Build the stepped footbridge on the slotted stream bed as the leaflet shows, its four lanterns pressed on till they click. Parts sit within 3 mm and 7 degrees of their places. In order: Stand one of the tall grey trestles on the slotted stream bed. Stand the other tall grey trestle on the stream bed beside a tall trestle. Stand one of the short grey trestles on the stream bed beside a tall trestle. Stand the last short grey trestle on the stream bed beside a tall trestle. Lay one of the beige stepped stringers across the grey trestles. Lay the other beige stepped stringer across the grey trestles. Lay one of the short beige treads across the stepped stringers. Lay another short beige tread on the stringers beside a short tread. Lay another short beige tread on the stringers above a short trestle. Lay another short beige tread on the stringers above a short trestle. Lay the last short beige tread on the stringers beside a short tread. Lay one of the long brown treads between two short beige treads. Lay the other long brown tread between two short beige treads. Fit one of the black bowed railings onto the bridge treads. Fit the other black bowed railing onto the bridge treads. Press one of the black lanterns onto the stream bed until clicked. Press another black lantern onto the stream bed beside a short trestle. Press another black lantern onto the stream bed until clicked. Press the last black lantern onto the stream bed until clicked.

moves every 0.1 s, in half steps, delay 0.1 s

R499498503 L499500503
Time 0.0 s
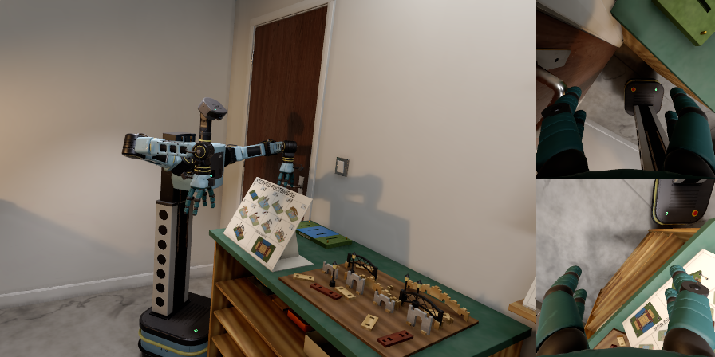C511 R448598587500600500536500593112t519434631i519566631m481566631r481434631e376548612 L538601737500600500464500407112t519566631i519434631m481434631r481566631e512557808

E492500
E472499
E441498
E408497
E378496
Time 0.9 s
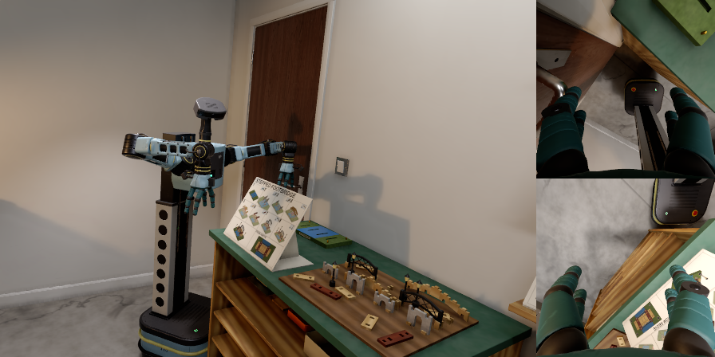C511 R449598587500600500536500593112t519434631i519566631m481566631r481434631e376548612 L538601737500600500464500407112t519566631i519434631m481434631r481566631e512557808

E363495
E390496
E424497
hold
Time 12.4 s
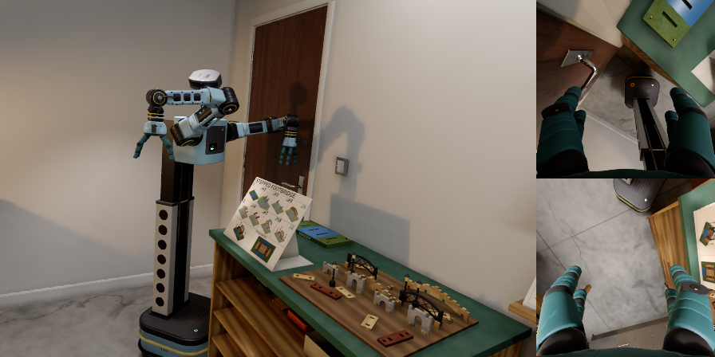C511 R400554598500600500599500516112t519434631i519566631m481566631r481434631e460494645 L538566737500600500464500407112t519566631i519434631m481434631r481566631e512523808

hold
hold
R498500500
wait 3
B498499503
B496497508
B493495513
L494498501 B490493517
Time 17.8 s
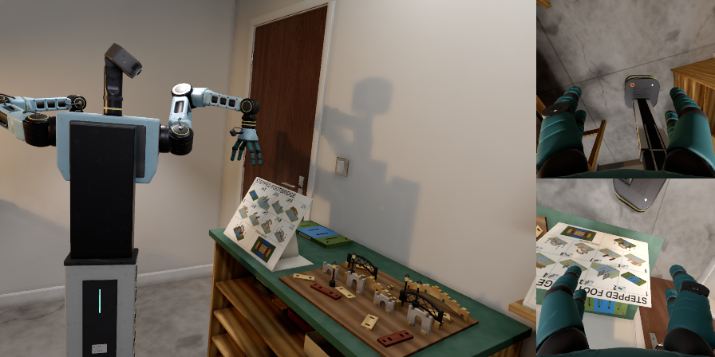C511 R487554628500600500427500569112t519434631i519566631m481566631r481434631e413495646 L293566652500600500596500529112t519566631i519434631m481434631r481566631e253523585

B476482545
B478484540
B480486535
B483488531
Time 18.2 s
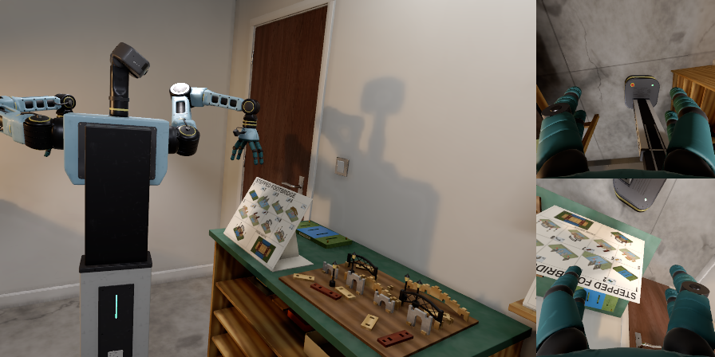C511 R488554634500600500419500559112t519434631i519566631m481566631r481434631e412495643 L291566634500600500591500541112t519566631i519434631m481434631r481566631e260523563

B486490526
B488492521
B491494516
B494496512
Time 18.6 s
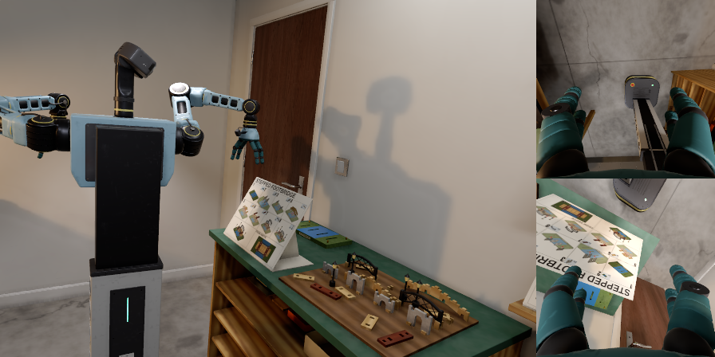C511 R488554638500600500415500553112t519434631i519566631m481566631r481434631e412495642 L292566624500600500588500547112t519566631i519434631m481434631r481566631e265523552

B497497507
B497497502
B490494500
B479487499
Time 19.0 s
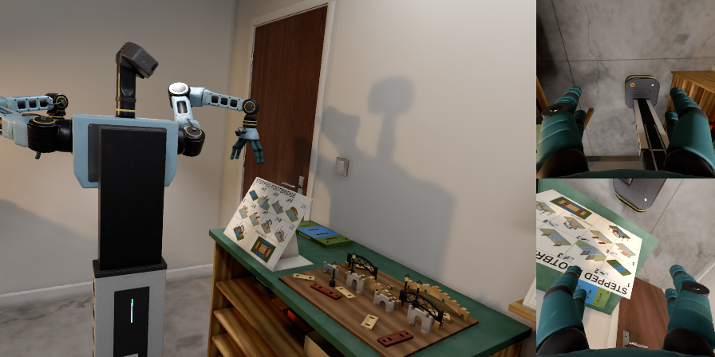C511 R488554639500600500414500552112t519434631i519566631m481566631r481434631e413494641 L292566621500600500588500548112t519566631i519434631m481434631r481566631e267523549

B468478500
B458472500
B451467500
B446464500
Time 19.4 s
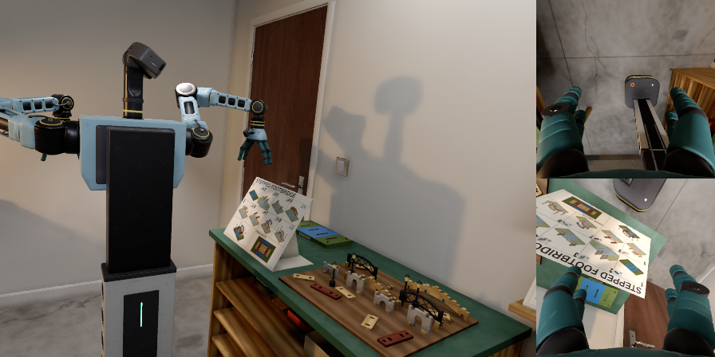C511 R506554629500600500414500552112t519434631i519566631m481566631r481434631e431494632 L310566611500600500588500548112t519566631i519434631m481434631r481566631e284522540

B446463500
B447465500
B452468500
B458472500
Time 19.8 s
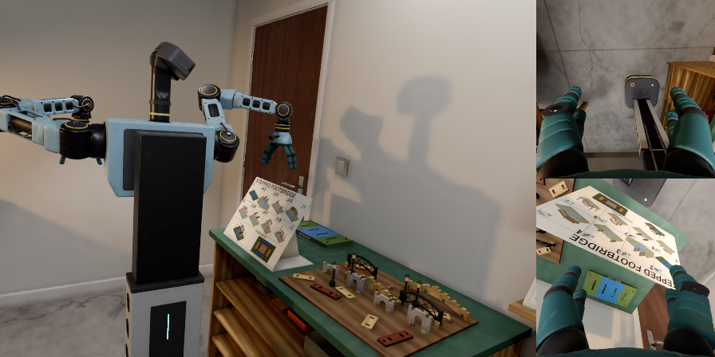C511 R527554618500600500414500552112t519434631i519566631m481566631r481434631e453495620 L331566601500600500588500548112t519566631i519434631m481434631r481566631e308523529

B468478500
B478485500
hold
hold
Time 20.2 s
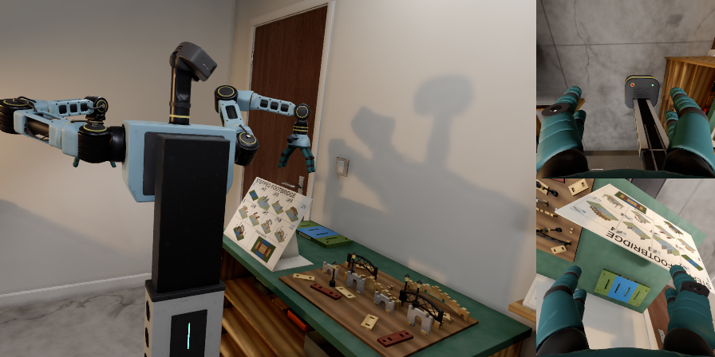C511 R541554611500600500414499552112t519434631i519566631m481566631r481434631e463495615 L346565594499600500588500548112t519566631i519434631m481434631r481566631e318523523

hold
hold
R505500496
hold
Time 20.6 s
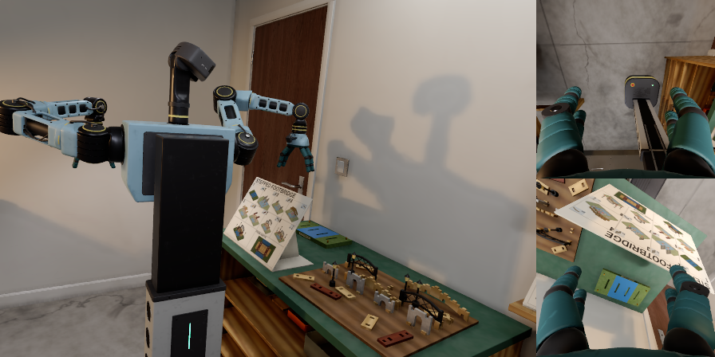C511 R538553613501600500414501552112t519434631i519566631m481566631r481434631e463494615 L343567595500600500588500548112t519566631i519434631m481434631r481566631e318523523

hold
hold
hold
hold
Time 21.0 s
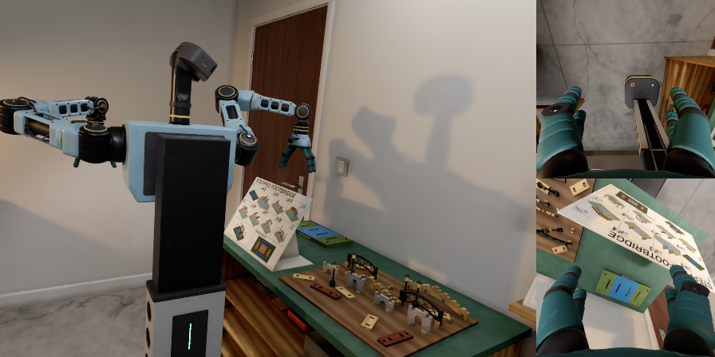C511 R539554612500600500414500552112t519434631i519566631m481566631r481434631e463494615 L344566595500600500588500548112t519566631i519434631m481434631r481566631e318523523

hold
hold
hold
R512504477500504500500
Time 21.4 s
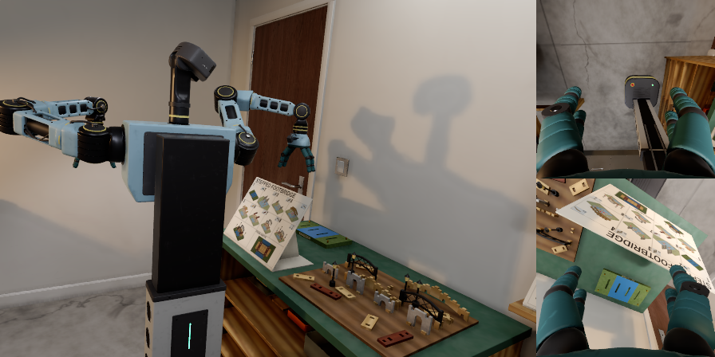C511 R539554612500600500414500552112t519434631i519566631m481566631r481434631e463494615 L344566595500600500588500548112t519566631i519434631m481434631r481566631e318523523

R524508453500506500500
R542516422500510500500
R557520398500514500500
R565524382500518500500
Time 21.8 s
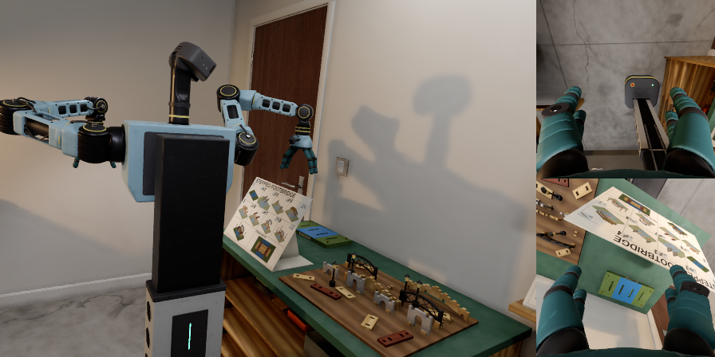C511 R543555604500600500416500555112t519434631i519566631m481566631r481434631e471492616 L344566595500600500588500548112t519566631i519434631m481434631r481566631e318523523

R568526374500518500500
R567526373498518499500e614472486
R567526373498518499500e620476478
R567526373498518499500e623482470
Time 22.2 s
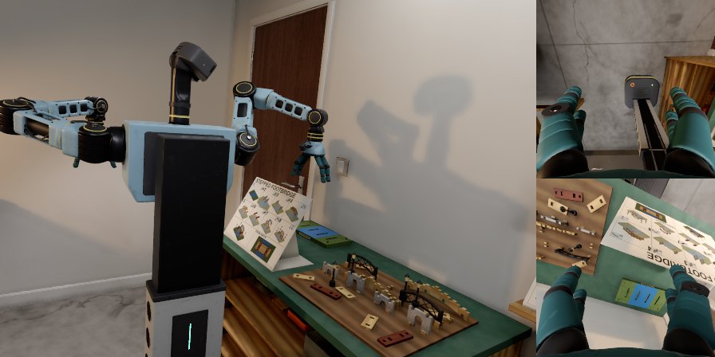C511 R554559585500600501422499563112t519434631i519566631m481566631r481434631e489487614 L344566595500600500588500548112t519566631i519434631m481434631r481566631e318523523

R568526372498518499500e626492462
R569526370498518499500e624498454
R569526370498520499500e623506446
R569528370498520499500e625526450
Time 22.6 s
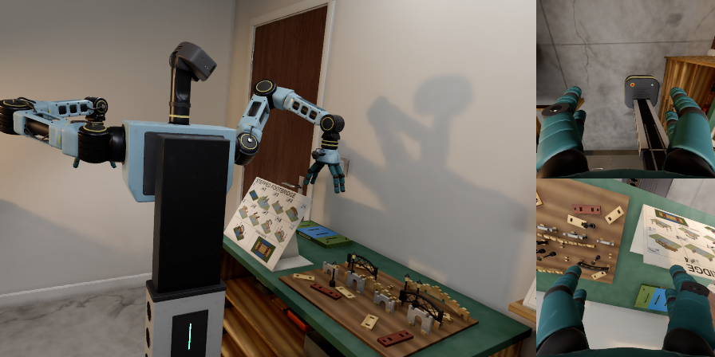C511 R565563565499600502429498570112t519434631i519566631m481566631r481434631e510486606 L344566595500600500588500548112t519566631i519434631m481434631r481566631e318523523

R568528372497520500500e631556462
R568526372496518499500e635588469
R566524378497518498500e631608469
R555520399497514498500e604600469
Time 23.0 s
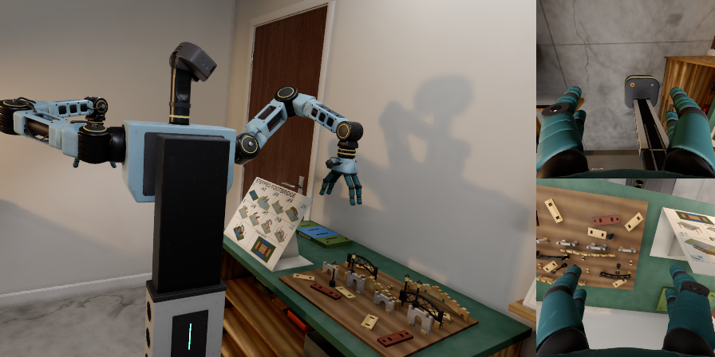C511 R576568544499600501437498578112t519434631i519566631m481566631r481434631e532497600 L344566595500600500588500548112t519566631i519434631m481434631r481566631e318523524

R539516425e574582472
R527510445498506499500e549562476
R520506455500506497500e541562480
R520506465500506497500e542580483
